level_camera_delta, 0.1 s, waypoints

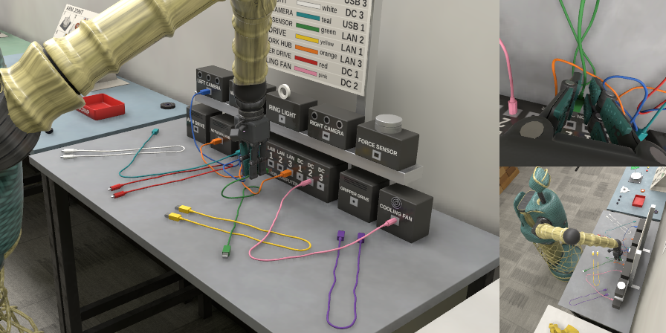R 21 690 1589, 7 100 5, -63 0 77, 15. Camera 751, 1 39 92, 100 -1 0

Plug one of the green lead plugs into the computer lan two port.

R501505502501501500485
